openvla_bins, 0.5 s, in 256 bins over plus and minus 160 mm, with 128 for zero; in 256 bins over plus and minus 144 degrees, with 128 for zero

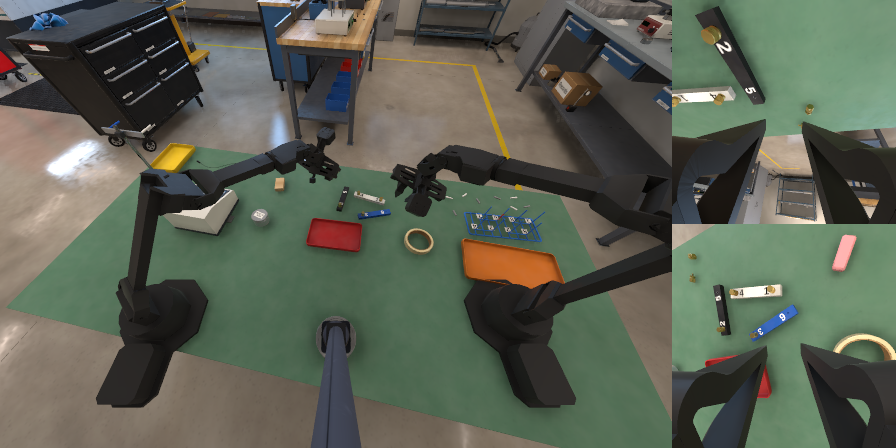R 200 -80 680, -23 33 92, 91 41 8, 30. L -28 -178 813, 34 14 93, -84 -41 37, 33. Head 0 55. Camera 1508, 0 -57 -82

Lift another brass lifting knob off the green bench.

128 128 128 128 128 128 117 120 102 178 132 127 130 127 128 128
